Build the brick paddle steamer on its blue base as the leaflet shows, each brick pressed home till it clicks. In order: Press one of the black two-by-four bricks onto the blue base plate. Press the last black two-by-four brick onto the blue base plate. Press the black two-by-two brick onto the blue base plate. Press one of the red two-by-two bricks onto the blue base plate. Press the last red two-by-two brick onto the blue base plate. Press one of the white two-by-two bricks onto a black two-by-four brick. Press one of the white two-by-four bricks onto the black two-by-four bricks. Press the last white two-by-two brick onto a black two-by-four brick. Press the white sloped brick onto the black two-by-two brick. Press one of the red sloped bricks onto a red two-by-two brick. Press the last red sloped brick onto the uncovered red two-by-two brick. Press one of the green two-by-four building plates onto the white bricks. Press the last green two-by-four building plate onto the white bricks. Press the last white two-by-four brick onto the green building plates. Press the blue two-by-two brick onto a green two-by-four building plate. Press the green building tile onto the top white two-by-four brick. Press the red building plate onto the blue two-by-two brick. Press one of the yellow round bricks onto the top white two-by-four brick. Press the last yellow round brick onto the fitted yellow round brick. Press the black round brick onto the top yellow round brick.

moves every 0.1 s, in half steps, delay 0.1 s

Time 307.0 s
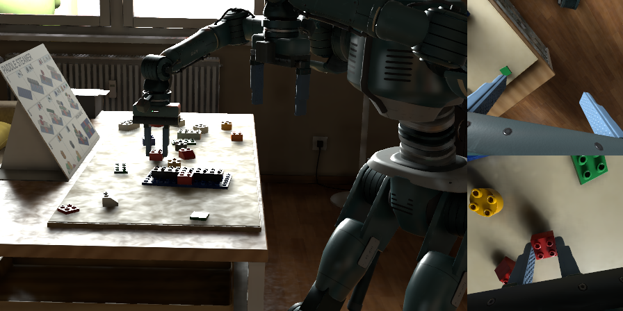C514 R458623721500600500400500507030e507548775 L524568601499600500561501421110e587531564

R500458500
R501468498
hold
R500498500
hold
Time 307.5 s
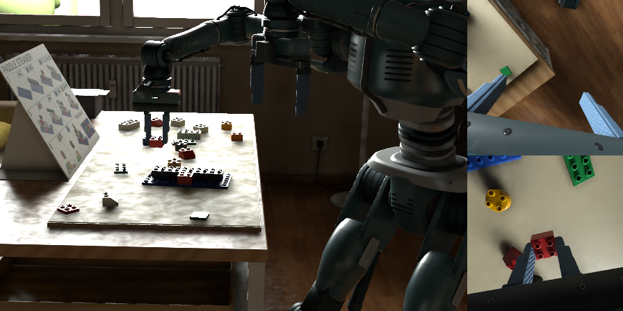C514 R458616721500600500400500507030e508547776 L524568601499600500561501421110e587531564

hold
R511498483
R524496463
R539494439500502500500
R550492422
R555492412500502500500e466502466
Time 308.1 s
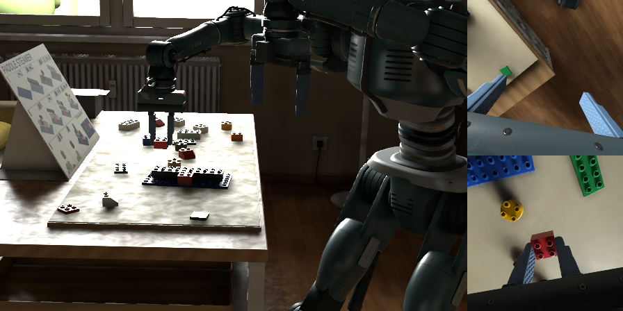C514 R463615714500600500400500508030e506547774 L524568601499600500561501421110e587531564

R557492408500502500500e461502459
R556494410499502497500e460506452
R553498420499502497500e462508448
R541506438
R524514463
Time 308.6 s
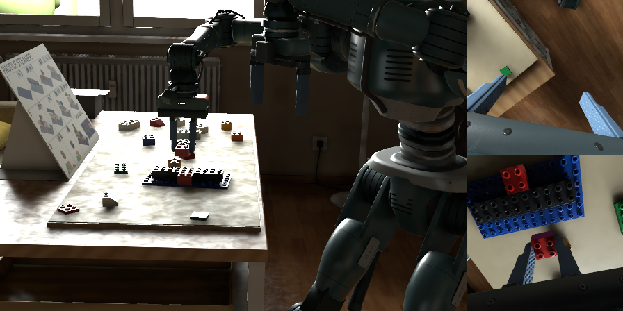C514 R479613689501600501400501510030e495549761 L524568601499600500561501421110e587531564

R509512482
R503504495
hold
hold
R499514502500502500500
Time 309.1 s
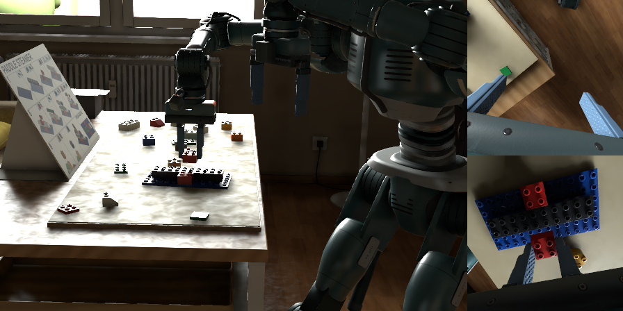C514 R481615686501600500400501510030e494550759 L524568601499600500561501421110e587531564

R499528502
R500534500
R500530500
R502520501
R500510500
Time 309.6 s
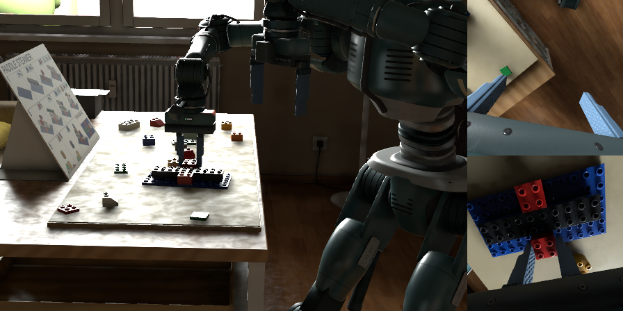C514 R481621686501600500401501511030e494552759 L524568601499600500561501421110e587531564

hold
hold
R499502497
R501502494
R499502493
hold
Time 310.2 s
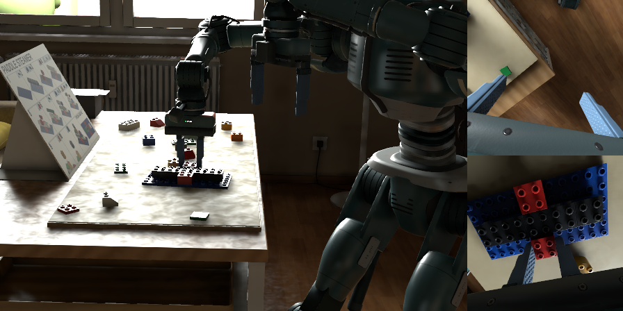C514 R481622685501600500401501511030e493552758 L524568601499600500561501421110e587531564

R500504500
R500506500
R499512502
R499520502
R500522500497502501500
R500522500496502500500
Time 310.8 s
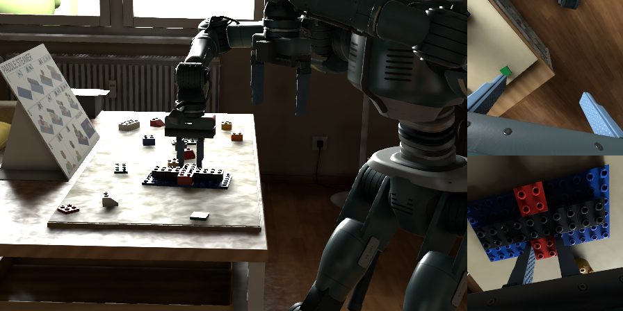C514 R481623685501600500401501511030e493552758 L525568601499600500561501421110e587531564

R499524502499500502500
R499522502505500503500
R499522502505500498500
R501522503502502492500
R501522503500502496500
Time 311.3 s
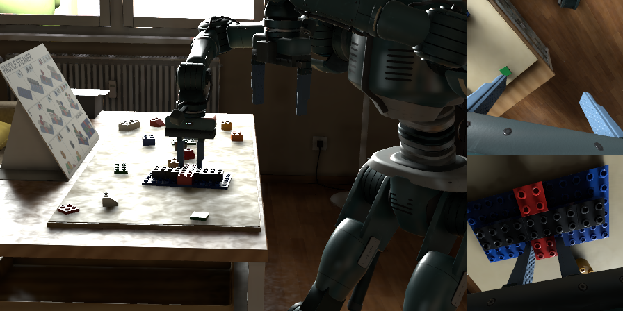C514 R481623685500600500401500511030e493552757 L525568601499600500561501421110e587531564

R499520502500500500500
R499512502
R499502502
hold
R499500502
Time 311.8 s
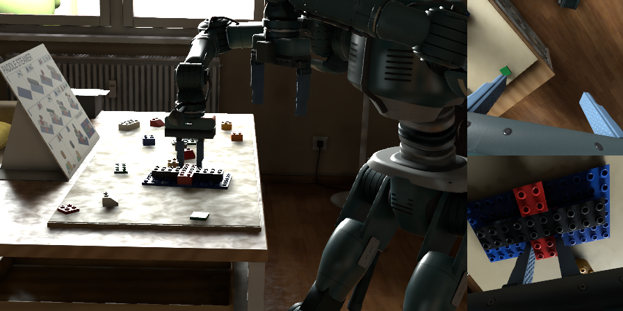C514 R481623685501600500401501511030e493553758 L524568601499600500561501421110e587531564

hold
hold
R500500500500500500515
hold
hold
hold
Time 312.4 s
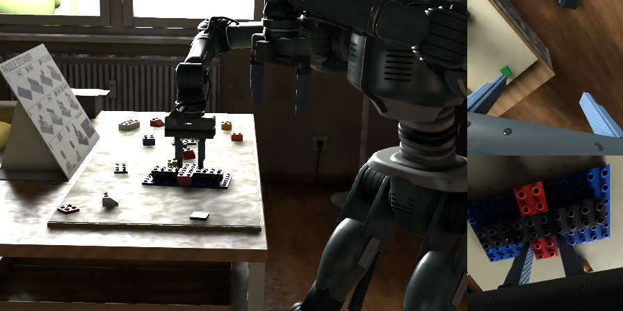C514 R481623686501600500401501511041e493552758 L524568601499600500561501421110e587531564

R500498500
R500482500
R499464506500502500500
R499460536500506500500
R502470569500512500500
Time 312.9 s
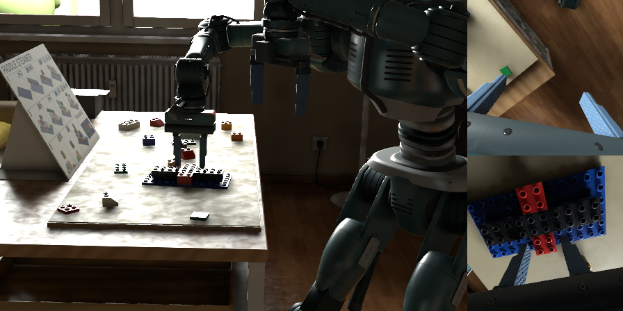C514 R481619686501600500401501511045e494551759 L524568601499600500561501421110e587531564

R501484593500516500500
R503494603500518500500
R502500607500520500500
R502502607500520500500
R501504606500520500500e581484561
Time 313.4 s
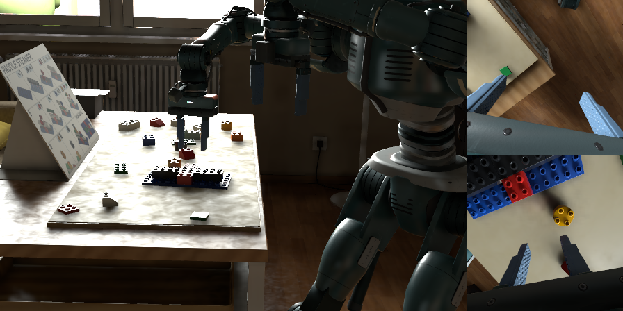C514 R481615709500600500403500526045e510546778 L524568601499600500561501421110e587531564

R501504606500520500500e584486551
R501502606500522500500e583490544
R502502609503522499500e575486533
R501502606503522499500e570486525
R502504607500522500500e567486519
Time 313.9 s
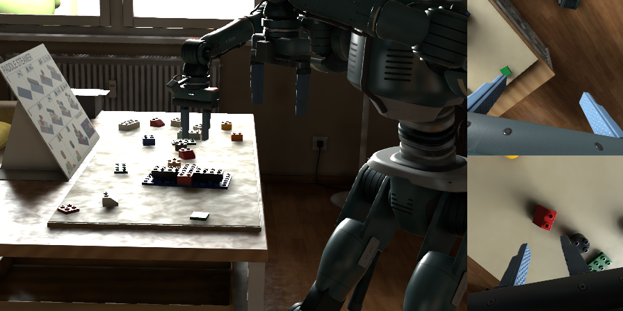C514 R482616738500600500410500544045e532542791 L524568601499600500561501421110e587531564

R502502607500522500500e566492516
R501502606500520500500
R501502606502520501500
R501502606502520501500
R502502607500520500500e531502505
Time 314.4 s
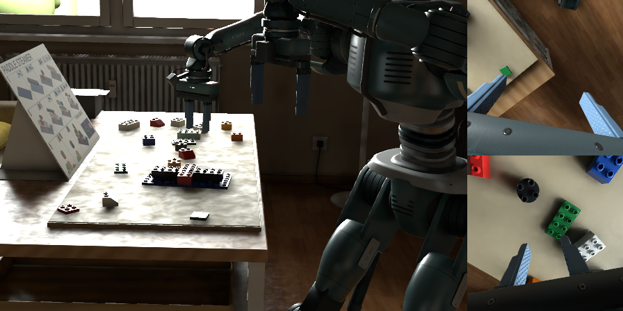C514 R482616766500600500420500560045e548539795 L524568601499600500561501421110e587531564

R502502607500520500500e525506504
R501504602502518501500e517504502
R501504593502516501500
R500500572502512501500
R501500550500508500500
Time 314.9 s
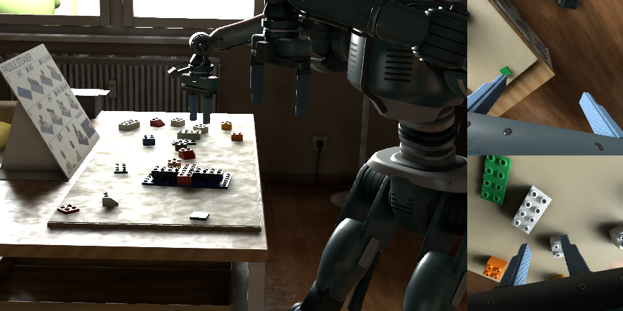C514 R482617793500600500432500573045e554540796 L524568601499600500561501421110e587531564

R500500525
hold
hold
hold
hold
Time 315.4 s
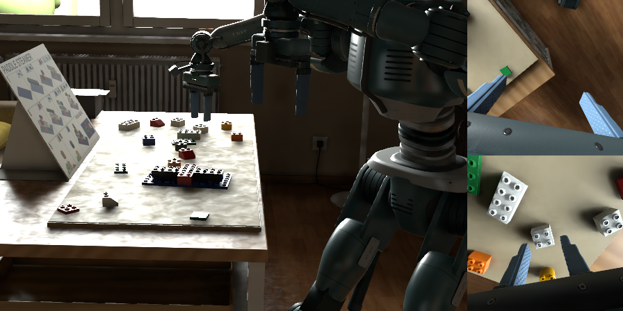C514 R482617800500600500434500575045e554540796 L524568601499600500561501421110e587531564

R500516496500496500500
R501530494500492500500
R501536494500492500500
R501532498
R500520500
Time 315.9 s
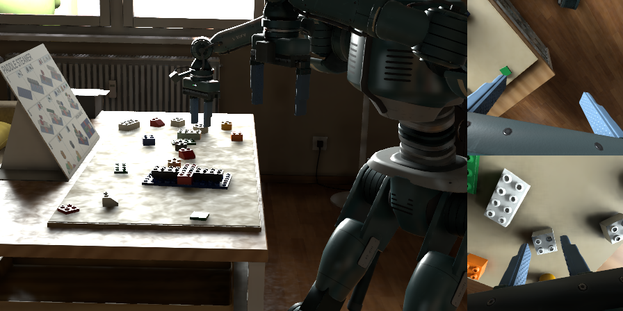C514 R482622799500600500431500573045e553541795 L524568601499600500561501421110e587531564

Re502510501
hold
hold
R500502500501500498460
R500500500500500500460
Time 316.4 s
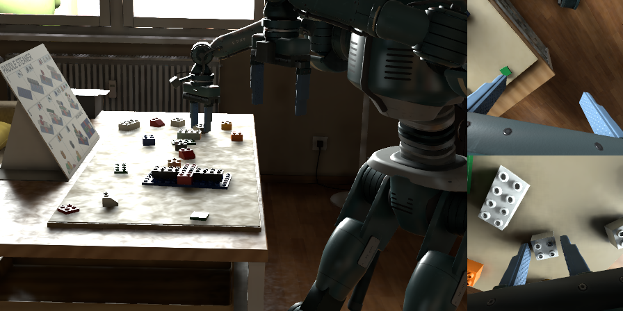C514 R482624799500600500431500572045e552542796 L524568601499600500561501421110e587531564

R500500500500500500460
hold
hold
hold
R500496500
R500482500
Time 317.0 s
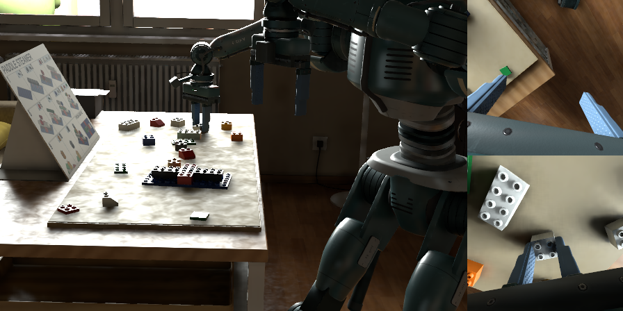C514 R482625799500600500431500572030e552542796 L524568601499600500561501421110e587531564

R500466500
R500458500
R503462499
R500476500
hold
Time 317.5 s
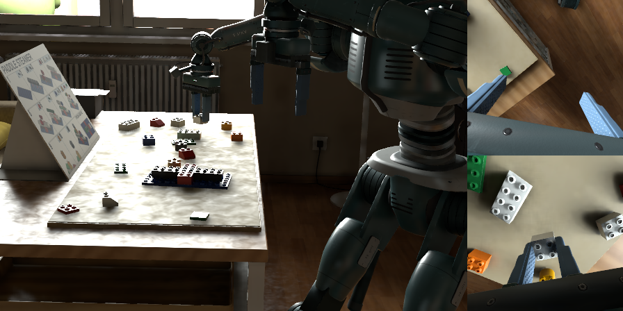C514 R482617799500600500431500572030e554540796 L524568601499600500561501421110e587531564

hold
hold
R504500479500504500500
R505498455500508500500
R508498429500512500500e509498500
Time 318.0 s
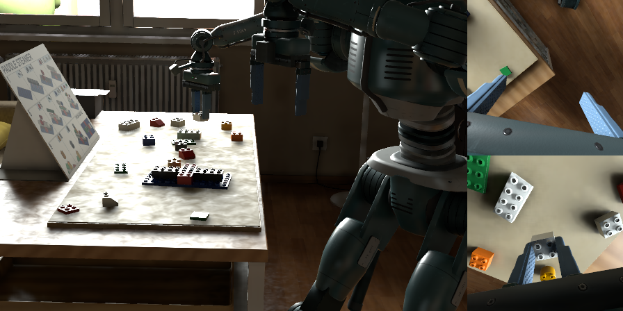C514 R483616798500600500432500573030e554539796 L524568601499600500561501421110e587531564

R509498410500516500500e504500500
R509496396500520500500e494496499
R510496390500522500500e485494499
R511498388498522499500e474500498
R512498391498522499500e468502497
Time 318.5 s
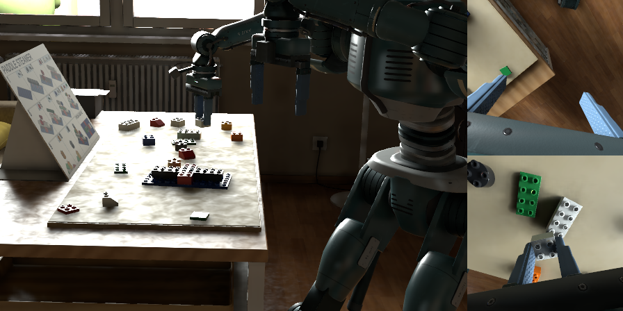C514 R485615774500600501444499583030e554538795 L524568601499600500561501421110e587531564

R512498391500524500500e458506494
R513496389500524500500e448508491
R510496390498524499500e437514487
R510496390498524499500
R513498389498524499500
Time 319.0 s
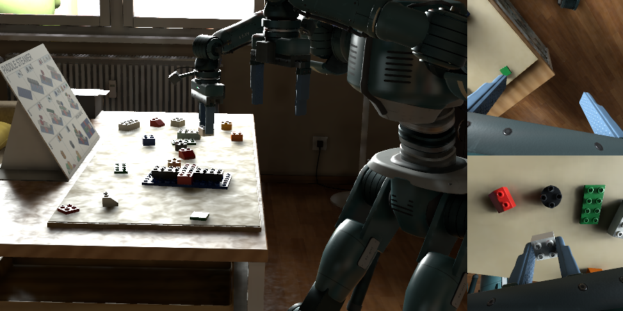C514 R488614745500600501462499593030e541540794 L524568601499600500561501421110e587531564

R514498388500526500500
R510496390500526500500
R510496390498524499500
R513498389498524499500
R513498389500524500500
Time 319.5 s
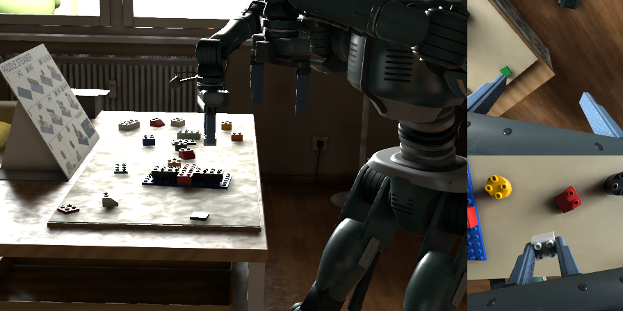C514 R491613715501600501484499599030e518544784 L524568601499600500561501421110e587531564

R512496391500522500500
R512496391498522499500e418518407
R511500393498520499500e427512403
R510504404499518502500
R508510429499512502500
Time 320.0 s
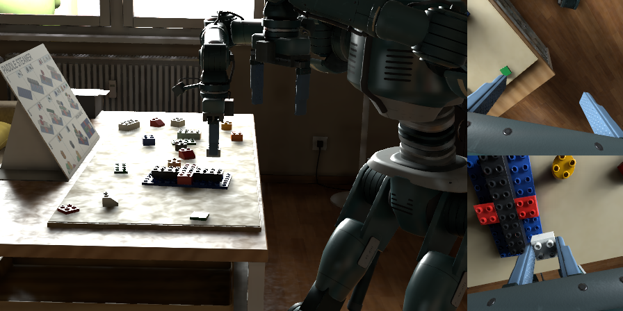C514 R495613686501600501504499600030e495550760 L524568601499600500561501421110e587531564

R504514457498508499500
R501512480
hold
hold
hold
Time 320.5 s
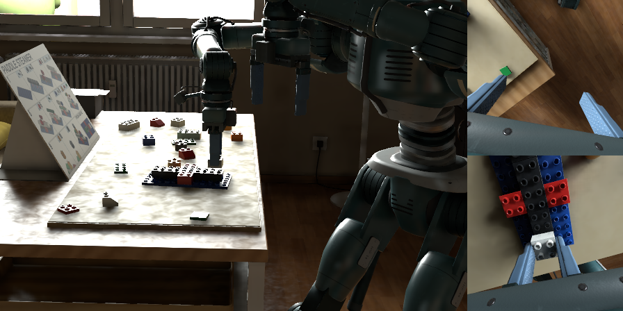C514 R496615675501600500511500599030e489552750 L524568601499600500561501421110e587531564

R501508503499500502500
R501516503499498502500
R502514501
R500508500
hold
hold
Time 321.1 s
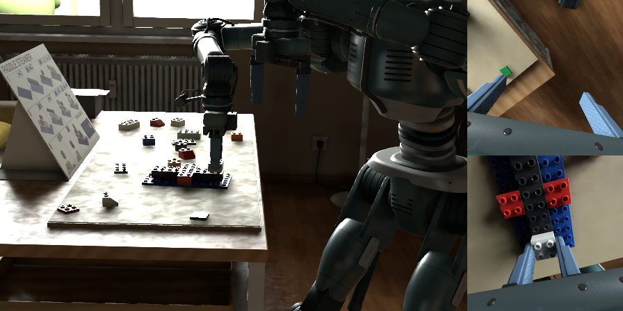C514 R496618676501600500510500600030e489553750 L524568601499600500561501421110e587531564

R500510500
R500518500
R499522502500500504500
R497522501502500505500
R499522502503500499500
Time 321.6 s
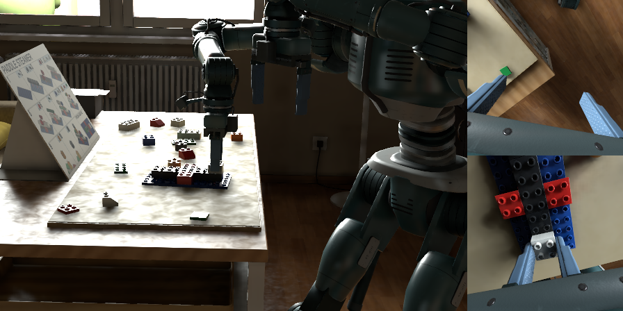C514 R496618676499600500510500600030e489553750 L525568601499600500561501421110e587531564

R501522503503500495500
R502522501498500495500
R500522500493500496500
R500522500496500498500
R500520500501500498500
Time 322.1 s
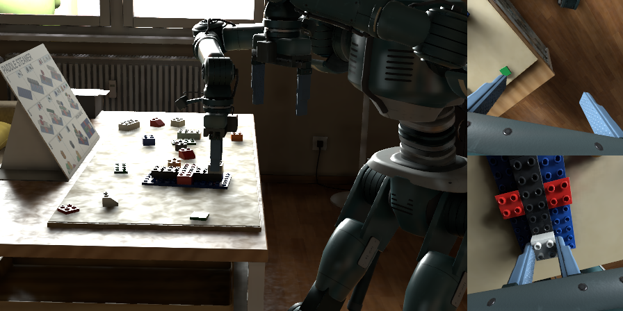C514 R496618676500600498510502600030e489554750 L525568601499600500561501421110e587531564

R500512500
R499502502
R499500502
hold
hold
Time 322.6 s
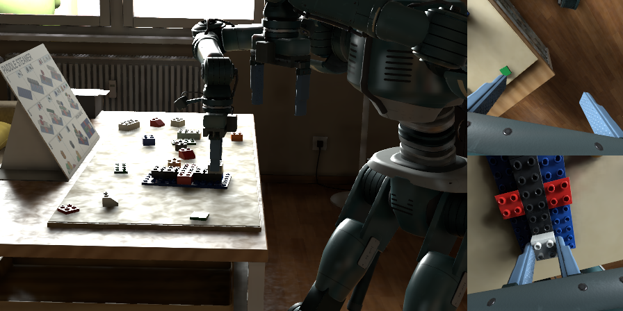C514 R496618676500600499510501600030e489554750 L524568601499600500561501421110e587531564

hold
R500500500502502501515
hold
R501500498500500500500
hold
R500496500
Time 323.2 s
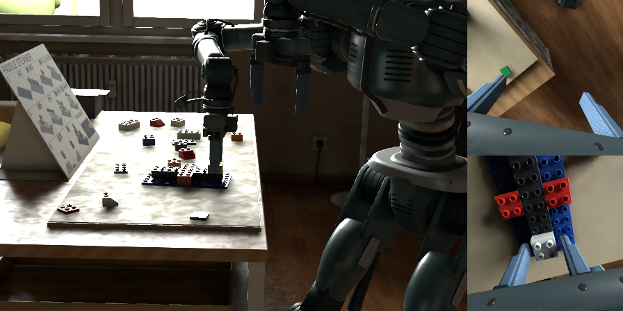C514 R496618676500600500510500599045e489554750 L524568601499600500561501421110e587531564

R500480500
R499460506
R494450533
R489454564
R482474590
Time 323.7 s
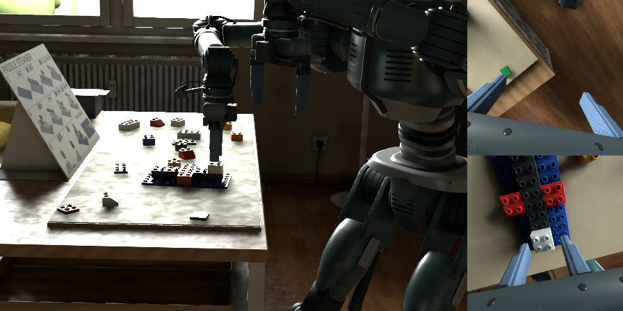C514 R496611678500600499510501600045e491551754 L524568601499600500561501421110e587531564

R479494604
R479506609
R480510611
R479512613
R477512612503498499500
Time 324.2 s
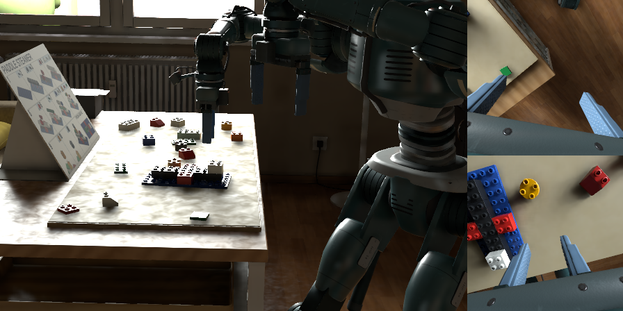C514 R490609705500600499510501599045e509546778 L524568601499600500561501421110e587531564

R478512611e585488553
R479512609
R478512611
R479512609
R478510611
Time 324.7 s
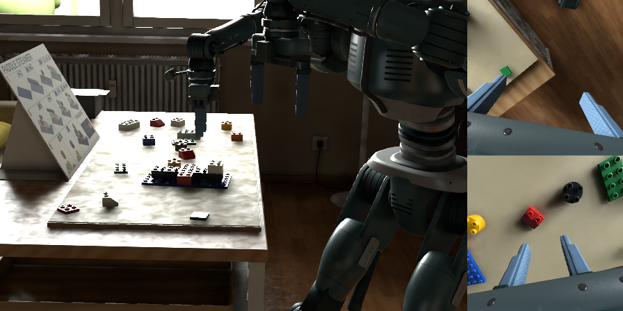C514 R485612734500600500509500600045e532542791 L524568601499600500561501421110e587531564

R479510609e551496515
R479512609e542500511
R479512609502498501500e530496507
R481510605e521502504
R480508598
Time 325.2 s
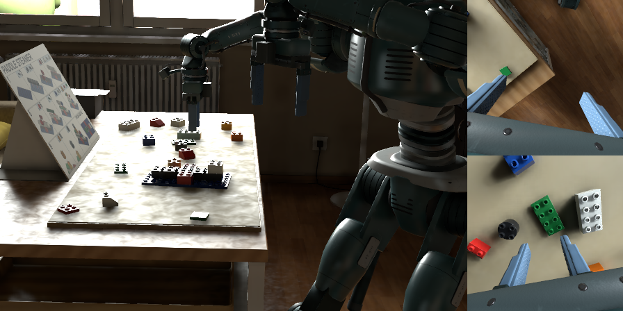C514 R479615764501600500509500600045e544540794 L524568601499600500561501421110e587531564

R486510578
R490506553
R495502527
hold
hold
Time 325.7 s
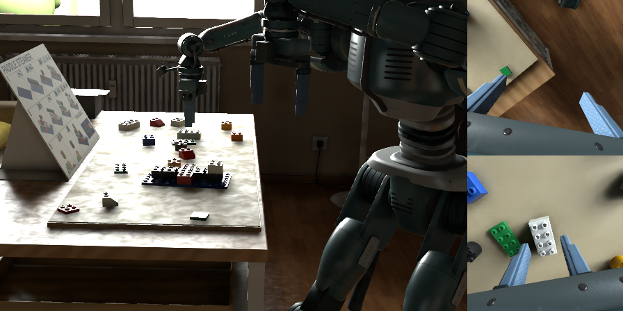C514 R475617781500600500508500600045e546540795 L524568601499600500561501421110e587531564

hold
hold
R499514497500498500500
R498530495
R498538495500498500500
R499534497
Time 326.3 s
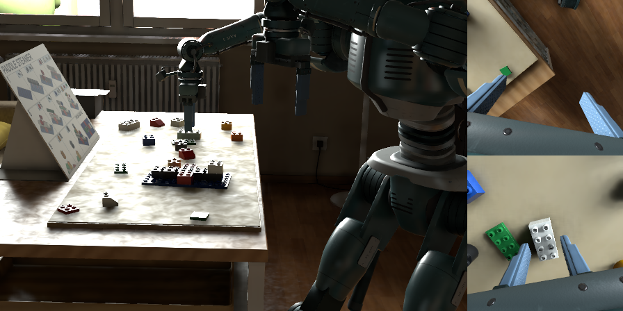C514 R475621781500600500507500600045e545540794 L524568601499600500561501421110e587531564

R502520501
Re500506500
hold
hold
hold
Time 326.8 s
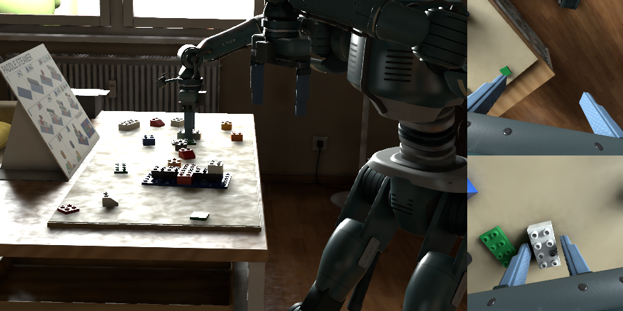C514 R475624781500600500507500600045e544541794 L524568601499600500561501421110e587531564

hold
R500500500500500500460
R500500500500500500460
R500500500500500500460
hold
